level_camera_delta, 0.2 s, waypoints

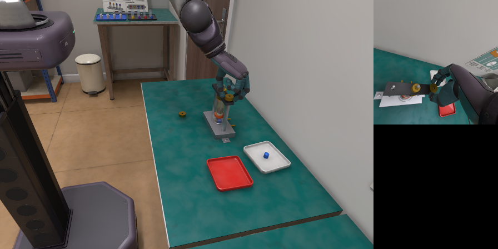R 143 331 610, 0 100 0, 97 0 -23, 23, tips 15 27 124, 24 65 125, 6 66 125, -10 40 66, -21 39 60. Base. Camera 485, 3 59 81, 100 -5 0

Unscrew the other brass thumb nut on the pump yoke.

R500504500500497500494t500501500i500498500m500495500r500500499l500500500 B500500500
